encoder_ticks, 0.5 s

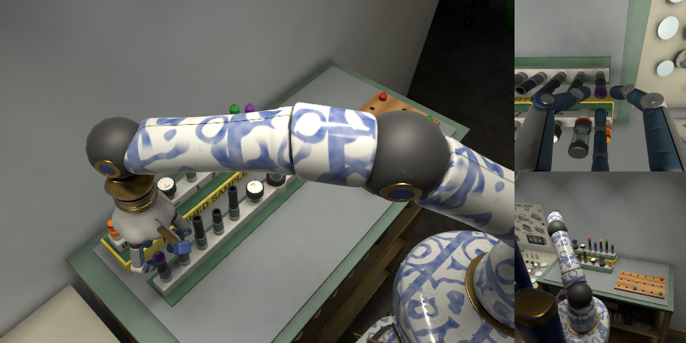R joints -50 51 -14 53 11 77 -27, 499 420 142, 1 1 -100, 41 91 1, 32, tips 0 -24 146, 21 12 146, -21 13 147. Torso joints 526. Base. Camera 123 523 770, 48 -42 -77, -66 -75 -1
1477,2626,1885,2654,2178,2919,1739,32,0,-24,146,21,12,146,-21,13,147,526,0,0,2048

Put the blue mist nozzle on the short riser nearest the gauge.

1490,2449,1844,2904,2172,2852,1652,33,0,-24,147,21,12,146,-21,13,147,525,0,0,2048
